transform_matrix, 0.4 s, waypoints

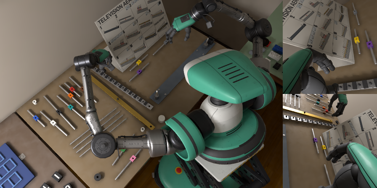R 517 -81 967, 1 5 -100, 42 90 5, 61, tips 15 7 125, 24 81 126, 6 84 125, -10 40 66, -22 39 60. L 608 276 919, 5 -6 -100, -60 79 -8, 29, tips 15 -25 124, 23 -68 126, 6 -69 125, -10 -41 66, -21 -39 60. Base. Camera -33 507 1835, 40 -27 -87, -56 -83 0
right matrix: -0.906 0.424 0.015 0.517 0.424 0.904 0.051 -0.081 0.008 0.052 -0.999 0.967; gripper: 0.061; thumb: 0.015 0.007 0.125; index: 0.024 0.081 0.126; middle: 0.006 0.084 0.125; ring: -0.010 0.040 0.066; little: -0.022 0.039 0.060
left matrix: -0.796 -0.603 0.048 0.608 -0.605 0.794 -0.064 0.276 0.000 -0.080 -0.997 0.919; gripper: 0.029; thumb: 0.015 -0.025 0.124; index: 0.023 -0.068 0.126; middle: 0.006 -0.069 0.125; ring: -0.010 -0.041 0.066; little: -0.021 -0.039 0.060
base: 0.000 0.000 0.000

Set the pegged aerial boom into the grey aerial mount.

right matrix: -0.999 -0.049 -0.012 0.525 -0.050 0.998 0.047 0.012 0.010 0.048 -0.999 0.936; gripper: 0.035; thumb: 0.015 0.022 0.125; index: 0.024 0.069 0.126; middle: 0.006 0.072 0.125; little: -0.021 0.039 0.060
left matrix: -0.866 -0.499 0.029 0.634 -0.500 0.865 -0.051 0.285 0.001 -0.059 -0.998 0.896; index: 0.023 -0.069 0.126; ring: -0.010 -0.041 0.065
base: 0.000 0.000 -0.001
